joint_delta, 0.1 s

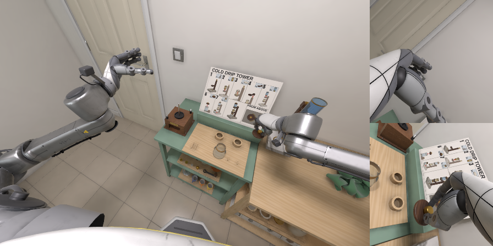R joints 39 72 -62 127 27 -53 39, 596 -287 229, 22 -23 -95, 81 59 5, 6, tips 16 37 134, 17 69 135, 7 48 68, -11 46 60. L joints 15 63 -21 139 -14 -45 158, 580 243 543, 64 -77 1, -76 -64 -14, 104, tips 9 10 133, 25 -112 135, 7 -113 135, -11 -113 131. Torso joints 832. Base. Camera 132 13 749, 66 11 -75, 17 -99 0

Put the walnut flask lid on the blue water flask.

R539537527515560459515494t500510498i501491498m500500500r500500500 B500500500
